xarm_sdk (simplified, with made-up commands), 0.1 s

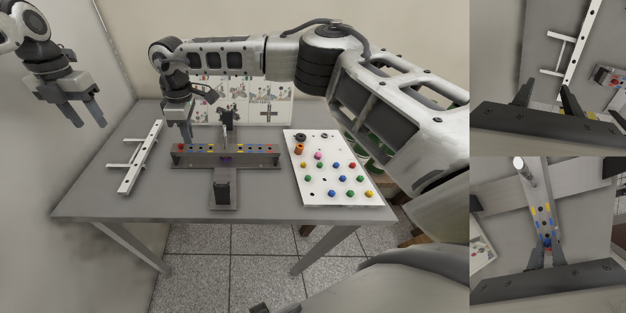R 526 -36 90, -1 1 -100, -94 35 1, 15. L 599 195 148, 0 0 -100, -35 -94 0, 52. Base. Head -20 46. Camera 115 -27 417, 65 -24 -72, -34 -94 0
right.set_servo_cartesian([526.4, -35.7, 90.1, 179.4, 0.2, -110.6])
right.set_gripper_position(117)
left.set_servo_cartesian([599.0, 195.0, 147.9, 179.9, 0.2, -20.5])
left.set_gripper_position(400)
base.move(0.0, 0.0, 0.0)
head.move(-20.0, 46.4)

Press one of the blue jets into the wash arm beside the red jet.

right.set_servo_cartesian([527.3, -36.1, 86.7, 179.6, 0.4, -110.6])
right.set_gripper_position(1)
left.set_servo_cartesian([598.8, 194.7, 148.1, 179.9, 0.3, -20.5])
